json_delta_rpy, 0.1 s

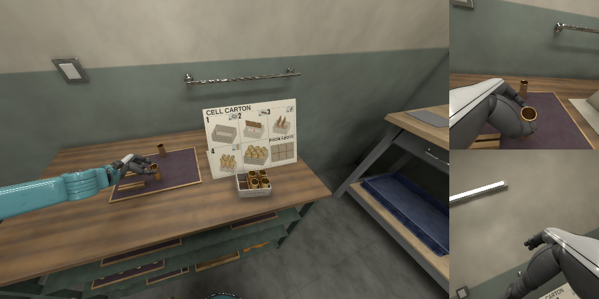R 426 3 592, 35 90 -26, 91 -25 34, 96, tips 15 -12 123, 21 106 124, 4 106 125. L 499 346 99, 43 -59 -68, -81 -58 0, 16, tips 15 -24 124, 16 -66 125, 6 -44 69. Base. Camera 153 12 545, 73 10 -67, 14 -99 0

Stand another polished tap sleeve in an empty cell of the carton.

{"left": {"position": {"x": 1.7, "y": -20.8, "z": 10.5}, "rotation": {"roll": 0.0, "pitch": 0.0, "yaw": 0.7}, "grip": 0.01, "middle": {"middle_x": -0.2, "middle_y": -0.1, "middle_z": -1.4}}}
